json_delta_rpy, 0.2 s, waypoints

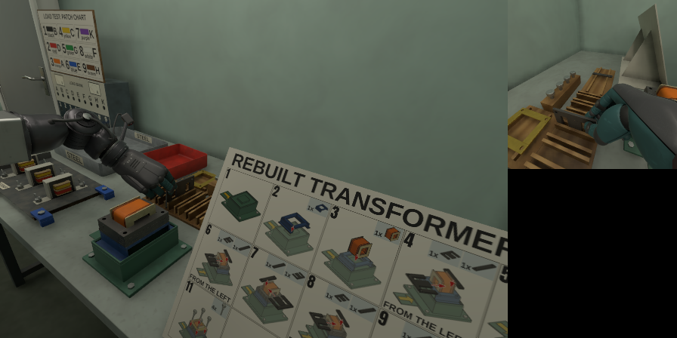R 800 -99 69, 58 1 -81, 1 -100 0, 0, tips 15 41 121, 22 56 121, 5 55 123, -8 30 73, -17 30 64. Base. Camera 416 -563 402, 79 45 -42, 53 -84 8

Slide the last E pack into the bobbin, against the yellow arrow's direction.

{"arm": {"position": {"x": -0.8, "y": -1.0, "z": 23.0}, "rotation": {"roll": 0.5, "pitch": 0.0, "yaw": 0.0}, "thumb": {"thumb_x": 3.8, "thumb_y": 23.5, "thumb_z": -12.1}, "index": {"index_x": -0.8, "index_y": -7.8, "index_z": -2.5}, "middle": {"middle_x": -0.4, "middle_y": -17.2, "middle_z": -9.0}, "ring": {"ring_x": 0.0, "ring_y": -1.0, "ring_z": -4.0}, "little": {"little_x": 1.0, "little_y": -0.2, "little_z": -2.6}}, "base": {"forward": -0.1, "left": -0.1, "turn_left": 0.0}}
